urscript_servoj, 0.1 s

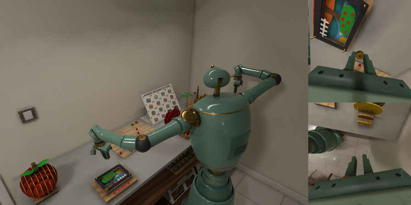R joints 44 118 -28 112 -100 108 -65, 315 -512 289, 0 0 -100, 61 -79 0, 18. L joints 128 101 -114 67 131 -112 124, 300 701 134, 8 -16 -98, 87 49 -1, 24. Torso joints 284. Base. Camera -654 886 952, 78 -45 -44, -51 -86 -2
servoj([0.7655, 2.0620, -0.4955, 1.9603, -1.7420, 1.8907, -1.1331]) # right
rq_move(212) # right
servoj([2.2294, 1.7619, -1.9941, 1.1691, 2.2837, -1.9607, 2.1584]) # left
rq_move(200) # left
set_torso([0.284])
set_base([0.000, 0.000, 0.0000])

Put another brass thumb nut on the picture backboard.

servoj([0.7643, 2.0613, -0.4956, 1.9607, -1.7431, 1.8900, -1.1321]) # right
servoj([2.2146, 1.8267, -1.9195, 1.0910, 2.2028, -1.9234, 2.4167]) # left
rq_move(255) # left
set_base([0.000, 0.000, -0.0001])
